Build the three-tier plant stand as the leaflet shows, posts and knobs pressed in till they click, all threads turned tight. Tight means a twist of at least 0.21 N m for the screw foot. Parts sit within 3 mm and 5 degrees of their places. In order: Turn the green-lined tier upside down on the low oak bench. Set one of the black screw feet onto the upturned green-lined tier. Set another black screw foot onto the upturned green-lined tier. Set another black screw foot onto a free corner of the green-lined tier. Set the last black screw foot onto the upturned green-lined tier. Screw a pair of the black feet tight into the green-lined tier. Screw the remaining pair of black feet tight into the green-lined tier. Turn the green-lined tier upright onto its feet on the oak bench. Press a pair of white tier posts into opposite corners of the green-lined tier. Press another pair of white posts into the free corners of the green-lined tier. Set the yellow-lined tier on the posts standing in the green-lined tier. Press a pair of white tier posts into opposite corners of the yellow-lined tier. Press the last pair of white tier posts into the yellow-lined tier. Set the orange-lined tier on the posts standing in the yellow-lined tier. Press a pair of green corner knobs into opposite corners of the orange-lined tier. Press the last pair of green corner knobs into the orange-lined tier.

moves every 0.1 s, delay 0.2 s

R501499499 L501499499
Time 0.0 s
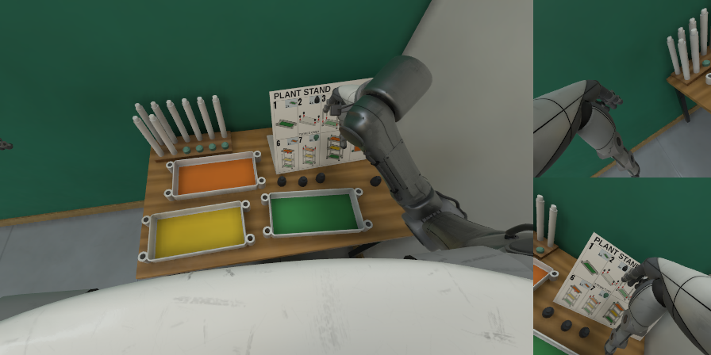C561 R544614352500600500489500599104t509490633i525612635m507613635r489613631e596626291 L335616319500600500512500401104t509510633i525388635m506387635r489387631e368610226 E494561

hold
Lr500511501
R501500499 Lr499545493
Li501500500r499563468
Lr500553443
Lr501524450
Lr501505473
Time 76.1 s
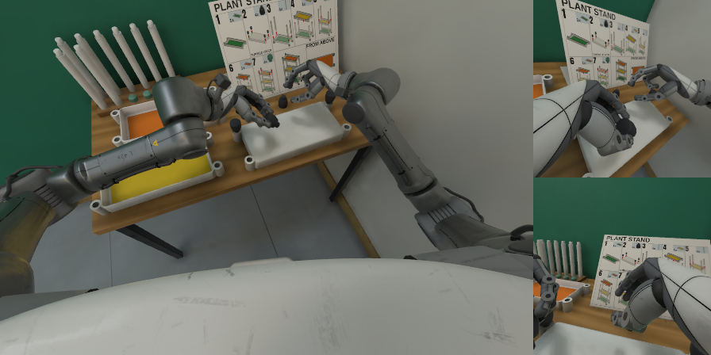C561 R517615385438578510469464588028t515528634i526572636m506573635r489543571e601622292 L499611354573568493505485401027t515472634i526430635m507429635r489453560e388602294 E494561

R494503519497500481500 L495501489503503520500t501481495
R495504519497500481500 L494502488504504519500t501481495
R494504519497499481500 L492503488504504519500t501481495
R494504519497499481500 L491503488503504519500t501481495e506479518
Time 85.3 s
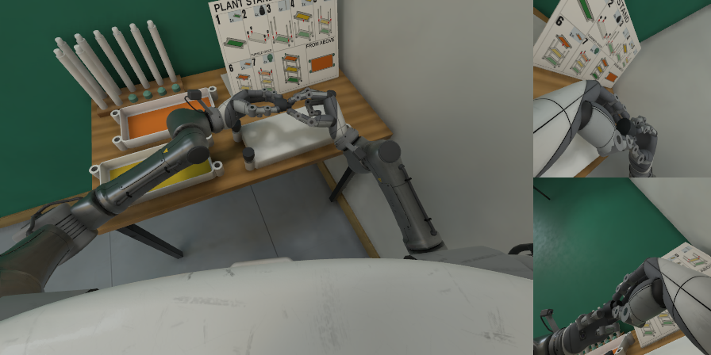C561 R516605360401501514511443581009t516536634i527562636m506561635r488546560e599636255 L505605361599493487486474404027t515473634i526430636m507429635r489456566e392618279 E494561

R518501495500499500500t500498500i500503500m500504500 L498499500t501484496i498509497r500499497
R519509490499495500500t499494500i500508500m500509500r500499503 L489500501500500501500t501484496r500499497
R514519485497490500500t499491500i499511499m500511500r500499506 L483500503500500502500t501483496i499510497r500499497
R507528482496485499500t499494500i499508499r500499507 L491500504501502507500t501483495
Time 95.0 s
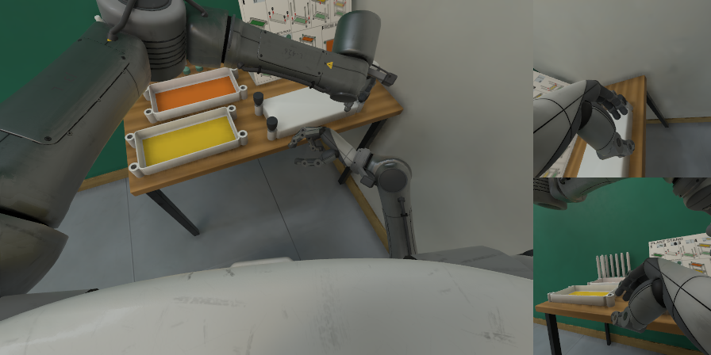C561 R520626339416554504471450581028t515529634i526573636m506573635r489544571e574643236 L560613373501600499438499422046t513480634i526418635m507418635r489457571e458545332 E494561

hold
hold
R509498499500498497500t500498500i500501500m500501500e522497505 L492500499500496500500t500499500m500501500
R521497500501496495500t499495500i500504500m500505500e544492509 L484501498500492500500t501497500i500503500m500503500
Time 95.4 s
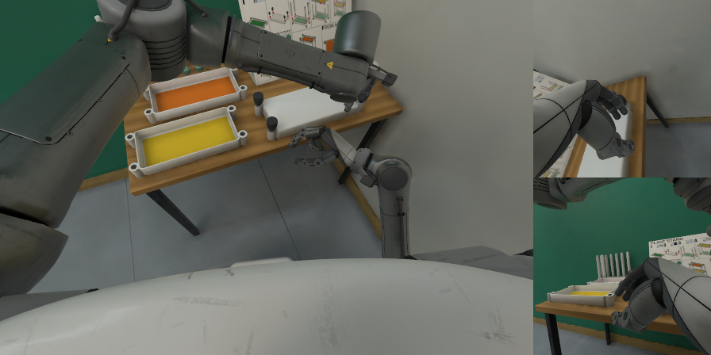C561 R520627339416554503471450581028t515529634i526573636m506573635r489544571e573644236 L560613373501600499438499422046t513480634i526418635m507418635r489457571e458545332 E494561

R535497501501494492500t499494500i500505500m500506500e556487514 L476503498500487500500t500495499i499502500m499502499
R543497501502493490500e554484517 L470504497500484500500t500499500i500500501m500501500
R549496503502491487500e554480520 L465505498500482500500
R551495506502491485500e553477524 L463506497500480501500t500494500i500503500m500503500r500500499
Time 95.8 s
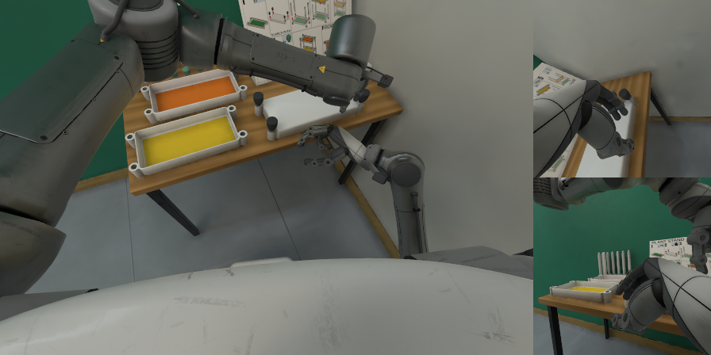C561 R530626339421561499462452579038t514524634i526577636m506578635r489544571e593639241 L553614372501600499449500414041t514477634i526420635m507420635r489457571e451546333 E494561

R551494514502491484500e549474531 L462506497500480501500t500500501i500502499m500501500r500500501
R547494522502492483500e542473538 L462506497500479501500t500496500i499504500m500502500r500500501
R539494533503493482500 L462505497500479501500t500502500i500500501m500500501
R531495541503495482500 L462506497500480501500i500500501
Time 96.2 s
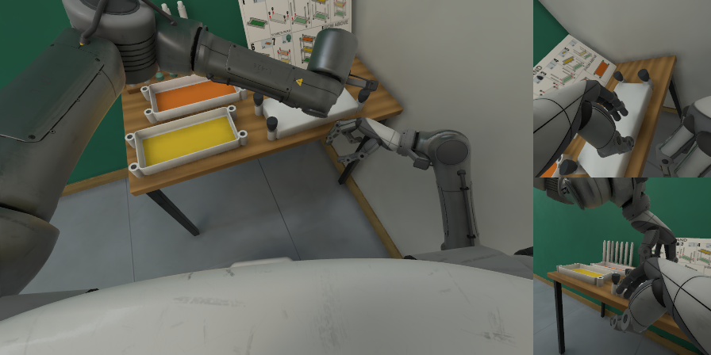C561 R552625343436576493443459571040t514523634i526578636m506579635r489544571e612629253 L538616371501600499474500403038t514476634i526422635m507422635r489457571e442549333 E494561

R524495548503496482500 L461506497500480501500t500502500i500499500
R519495551503497482500 L461506497500479501500e484504499
R516495552504498482500 L462506497500479501500
R515495551504498482500 L463506497500480501500
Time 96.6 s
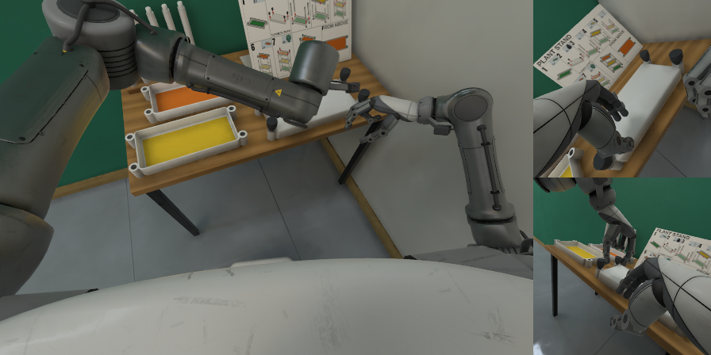C561 R565624361457590492429472565040t514523634i526578636m506579635r489544571e620618274 L523619370501600500503500400039t514476634i525422636m507422636r489457572e434551333 E494561

R515496551505498482500 L465505497499481501500
R515496551505498482500 L469504498499483501500
R514497547504498484500e489477543 L476504498500487501500
R512497541504499486500 L484502498500492501500
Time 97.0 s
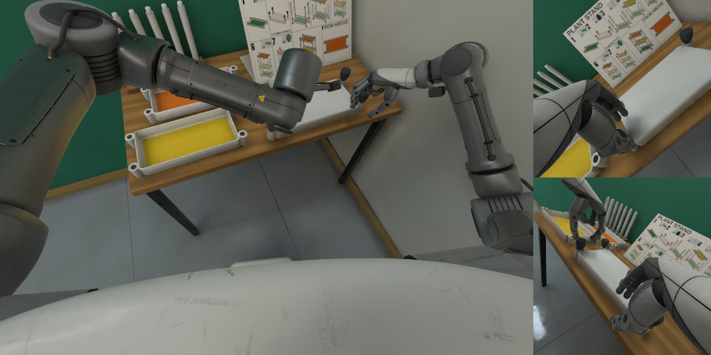C561 R572623382480598495422487561040t514523634i526578636m506579635r489544571e620606294 L509621369501600500530500405039t514477634i525421636m507422636r489457572e428554332 E494561

R508498530503499489500 L491500498500496501500
R505498521503499492500
R501499510502500495500
R499499503
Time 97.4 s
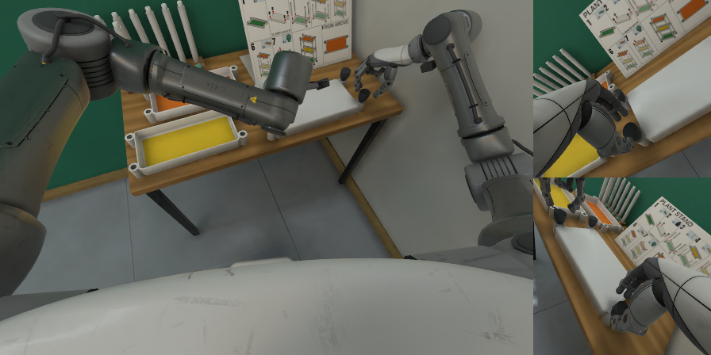C561 R578622398497600499419499559040t514523634i526578636m506579635r489544571e616599306 L503622368500600500540500408039t514477634i525421636m507422636r489457572e426555331 E494561

hold
hold
hold
hold
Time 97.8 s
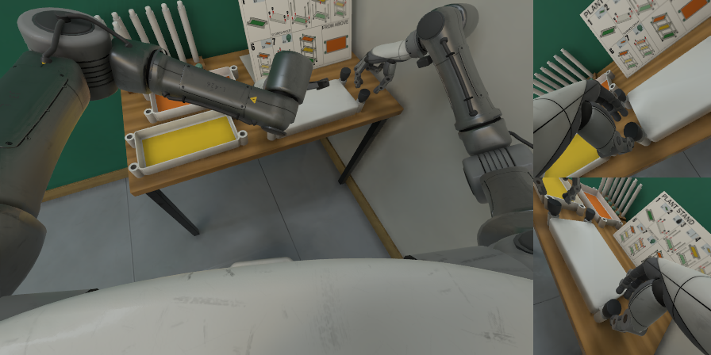C561 R578622400500600500420500559040t514523634i526578636m506579635r489544571e616599306 L503622368500600500540500408039t514477634i525421636m507422636r489457572e426555331 E494561

hold
R499499499 L499499500
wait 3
R499505499 L499506499e502502500
R499512499t500502500i500498500m500499500 L499513499t500498500i500503500m500503500e504506500
R499515499t501505500i500494500m500495500 L500516498t501495500i500506500m500506500
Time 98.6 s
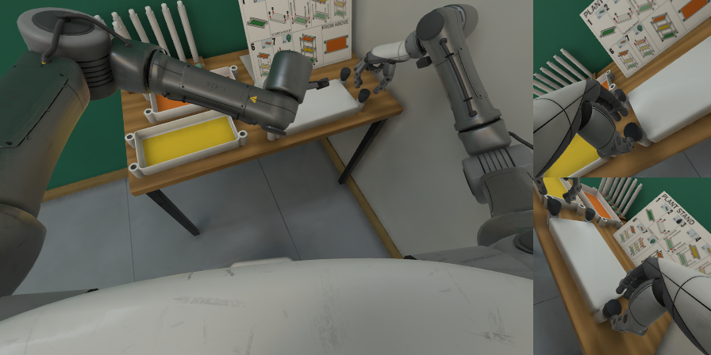C561 R578623400500600500420500559040t514523634i526578636m506579635r489544571e616599306 L503622369500600500540500408039t514477634i525421636m507422636r489457572e426555331 E494561

R499512499m500492500 L500513498i500506500
R499507499t501504500i500494500m500495500 L500507499t500501500i500506500m500506500
Rt500499500i500495500m500495500 Lt500498499i500502499m500501499
Rt500503499i500497499m500499499 L499501499t501489498i500505499m500504498r500500498
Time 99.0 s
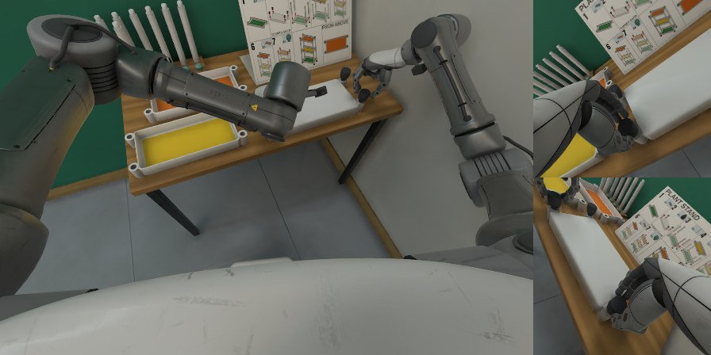C561 R578628400500600500420500559030t515527634i526573636m506573635r489544571e615601305 L503628368500600500540500408030t515473634i525427636m507427636r489457572e427558331 E494561

Rt501513497i499494498m500495498r500500498 Lt502480495i499507498m499507497r500500497
R500500499500503500500t502522494i499491497m500492497r500500497 L499500499500503500500t502477494i499510497m499509497r500500497
R499499499500507500500t502523494i498490497m500491497r500500497 L499499499500507500500t502479494r500500497
R499499499500516500500t502522494i498489497m500490497r500500497 L499499499500516500500t502478494i498511497m500510497r500500497
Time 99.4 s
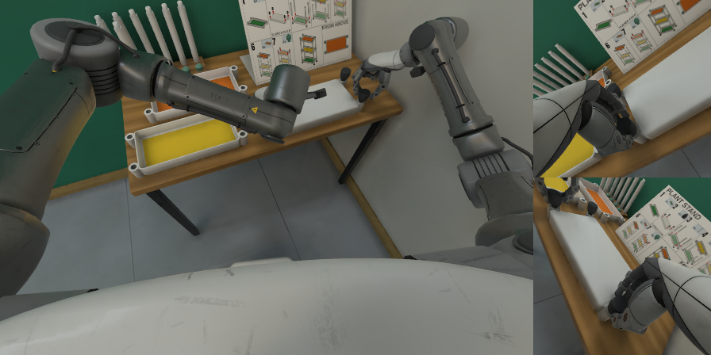C561 R578629400500600500420500560028t515528634i526571635m506571635r489544570e615602305 L503629369500600500540500408027t515472634i526428635m507429635r489457569e427558331 E494561

R499499499500526500500t502522494r500500497 L499500499500526500500t502478494r500500497e478491497
R499500499500539500500t502522494r500500497e487523487 L499500500500539499500t502478494i498512497r500500497
R499500499500550499500t502522494r500500497 L499500499500550499500t501479494r500499497
R498500499500556499500t502522494r500501497 L499500499500556499500t501479494r500499497e463483491
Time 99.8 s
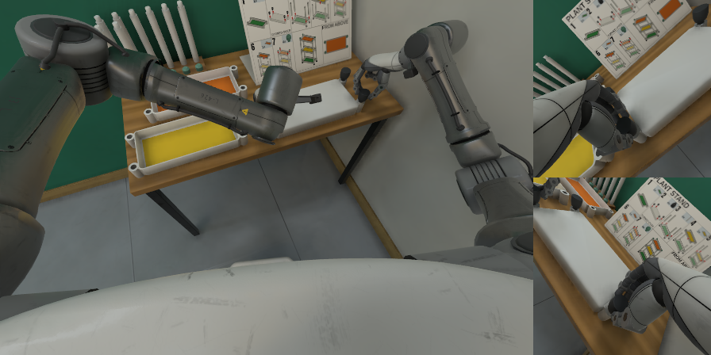C561 R578629400500600500439500579026t515529634i526571635m507571635r489544566e613607301 L503629369500600500513500401026t515471634i525428635m506429635r489457566e418555330 E494561

R498500499500558499500t502522494r500501497 L499500499499557500500t501479493r500499497
R499500499500557499500t502522494r500501497 L499501499499557500500t501478493e485466496
R499500499500555499500t502521494 L499501498499556499500t501478494r500499498
R498500500500545499500t502521494r500501498 L499500499499545498500t501479494
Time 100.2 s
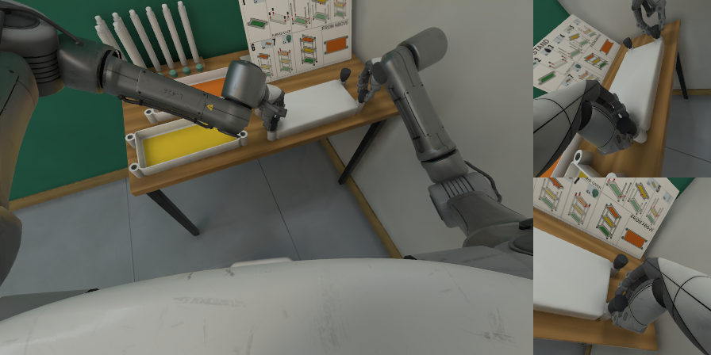C561 R578629400499600499512501599026t515529634i526571635m507571635r489545562e600618301 L503629369499600500440499420026t515471634i525428635m506430635r489455562e408545327 E494561

R499499500500532498500t501516496i499491498m500493498r500501499 L499500500500531498500t501484496i499509498m500507498
R499499499500518498500t500506499i500497499m500497499r500500501 L499499501500516499500t500494498i500503499m500502499r500500501
R499499499500508499500t500499500i500501500m500501500 L499499501500507500500t500500499i500499500m500499500r500501501
Lt500500499
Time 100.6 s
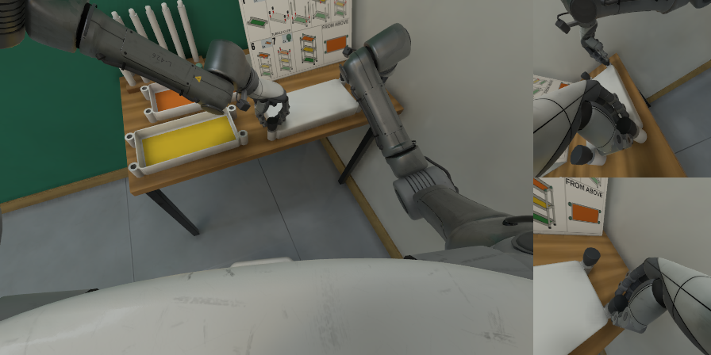C561 R578629400500600500563500578027t515528634i526571635m507571635r489546560e588619307 L503629368501600500406501465026t515471634i526428636m506430635r489454560e417525328 E494561

Ri499501500m500501500 Lt500500501i500499500m500499500
Rt500499500i500501500m500501500 Lt500500501i500499500m500499500
Rt500498500i500503500m500503500 Lt500502500i500497500m500497500
Rt499495500i500506500m500506500r500499503 Lt499505500i500494500m500493500r500501503
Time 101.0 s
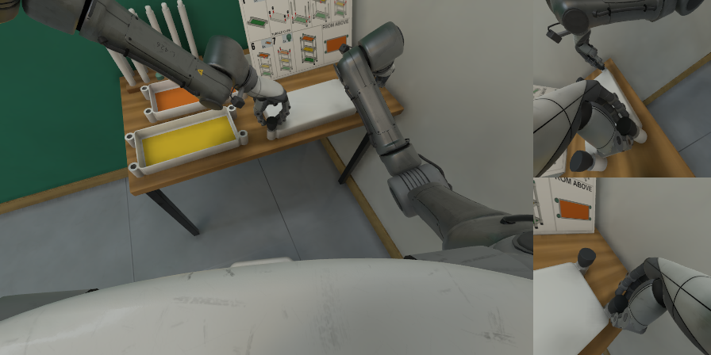C561 R578629400500600500566500576031t515526634i526573636m507573635r489545562e587619307 L503629369500600500405500467030t515473634i526426636m506428635r489455561e419523328 E494561

Rt499496500r500499506 Li500496500m500494500r500501506
Rt500498500i500503500m500503500r500499506 L500500498t500502500r500501506
Rr500499506 L500500497r500500506
Lr500500504
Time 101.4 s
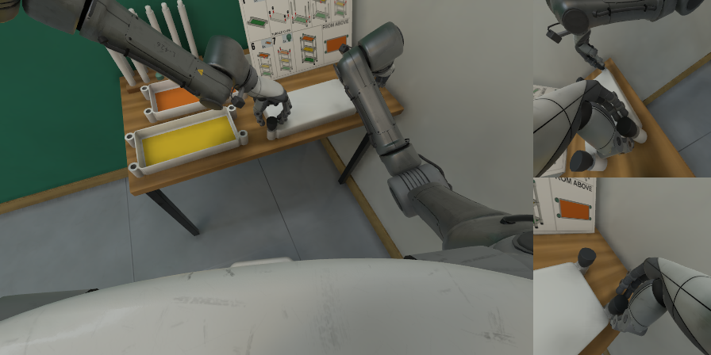C561 R578629400500600500566500576040t514522634i526579636m507579635r489544567e587619307 L503629369500600500405500467040t514478634i526422636m506421635r489457567e419523328 E494561

Lr500500503
Rr500500501
hold
R500499499500496500500 L500499498500496500500
R500499500500489500500 L500499498500489500500
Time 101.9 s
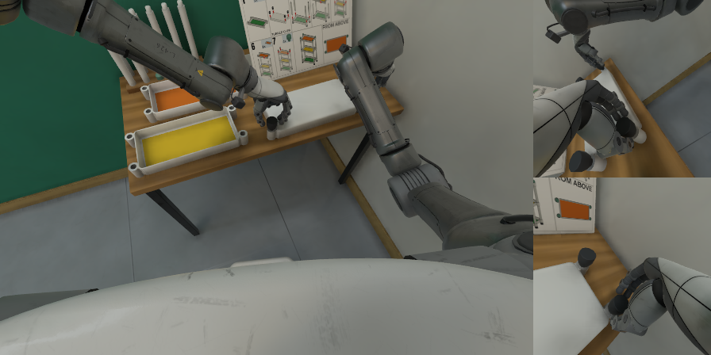C561 R578629400500600500566500576040t514523634i526579636m507579635r490543571e587619307 L503629368500600500405500467040t514477634i526422636m506421635r489457571e419524328 E494561

R500499500500475500500 L499500498500475500500e465549496
R500498499500458500500 L498500499500458500500
R500498499500446501500 L499499500501446500500
R501498499500442501500 L500498500501442500500e509545502
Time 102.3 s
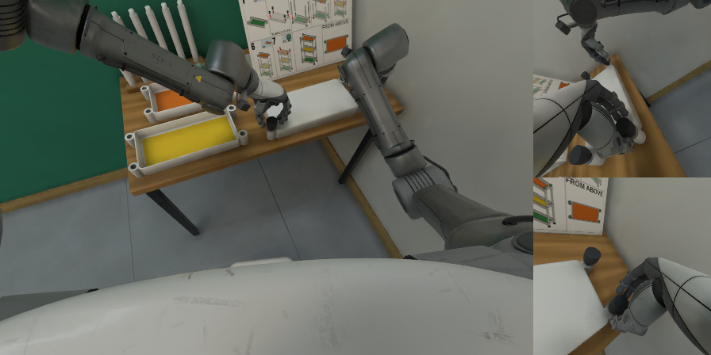C561 R578629400501600499545501589040t514523634i526579636m507579635r489543571e595618303 L503629368500600499416499446040t514477634i526422636m506421635r489457571e407541326 E494561

R501499499500441502500 L501498500501441500500
R501498499501441502500 L500499499501441500500e540522510
R500497499501448502500t501503500i500496500m500497500 L500500498501448501500t500497500i500504500m500503500
R499496500501459502500t501507500i500494500m500493500 L500499498501459501500t501494500i500506500m500507500
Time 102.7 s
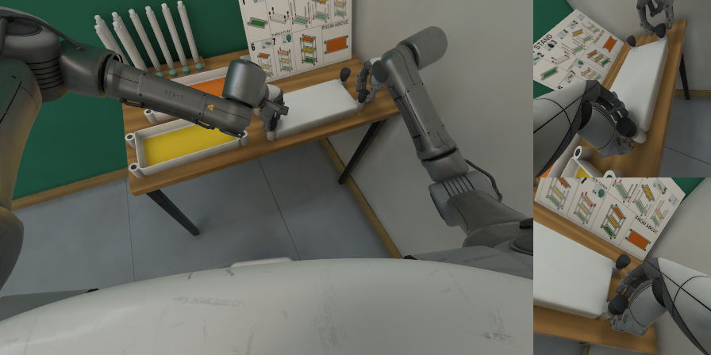C561 R578630400502600498467502594040t514523634i526579636m507579635r489543571e612609300 L503629369501600499482499402040t514477634i526422636m506421635r489457571e414556328 E494561

R499497499500471502500t502510500m500495500 L500500498500471501500t501491500m500510500
R499497499500481501500t501504500i500494500m500495500 L499500499500481501500t501497500i500506500m500505500
Rt500499500i500497500m500499500 Lt500501500i500501500m501500500
R500498500500500500500t500507498i499495498m500495498r500500499 L500500499500500501500t500492498i499505498m500503498r500500499
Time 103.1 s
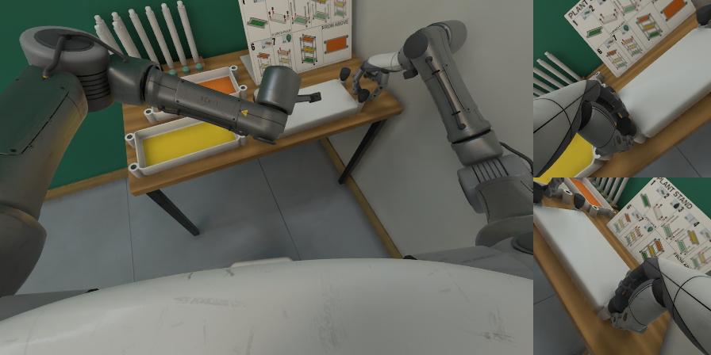C561 R578629400501600500423501564029t515528634i526574636m507574635r489543571e616601304 L503629368501600500535499406029t515472634i526427636m506428636r489457571e425561330 E494561

R500498500500510500500t501517495i499492497m500492497r500500497 L501500498500510501500t501483495i499507497m500507497r500500497e494493500
R500499499500520500500t501517496i499493498 L500499498500521500500t501484496i499507498
R499498499500533500500t501516496i499493498r500500497 L499499499500533500500t501485496i499508498r500500497
R499499499500545499500t501518495i498491498m500492497r500500497e484527488 L499499499500545500500t501485496i499509498m500507498r500500497e464485494
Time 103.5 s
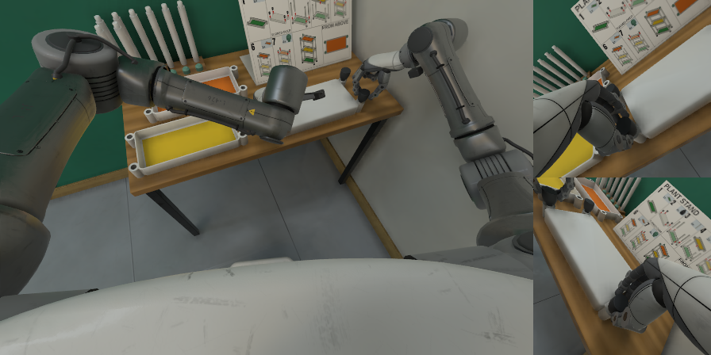C561 R578630400500600499426501568027t515529634i526572635m507572635r490543569e616603303 L503629368500600500530500405027t515471633i526428635m507429635r489457569e423559330 E494561

R498499499501554499500t502520494i498490497m499491497r500500497 L499499499500554500500t501482495i498510497m500508497r500500497
R498499499501557499500t502522493i498489497m499490496r500500497 L499499499500557499500t501480495i498511498m500509497r500500497e464477491
R498498499501557499500t502522493r500501497 L499499499499558499500t502479494i498512497r500499497
R499498500500557499500t502522493r500501497 L499500499499558499500t502479494r500499497e494455499
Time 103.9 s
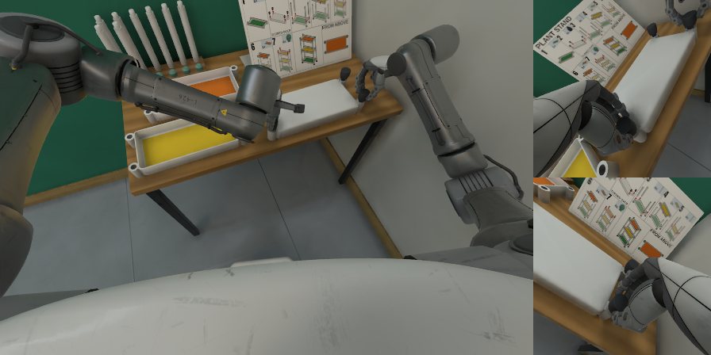C561 R578629400500600499482501598026t515529634i526572635m507572635r490543565e607614299 L503629368499600500467499406026t515471633i526428635m507429635r489457566e409552327 E494561

R499498500500551499500t502522494r500501497 L499500499499551498500t501480494m499510497r500499497
R499498499500539498500t502522494 L499499499500538498500t501480494r500499498
R499499499500524498500t501511498i499494499m500495499r500501500 L498499500500523499500t501490498i499506499m500505499r500499500
R499498499500512499500t500500499i500499500m500499500r500500502 L498499500500511500500t500499500i501500500m501500500r500500502
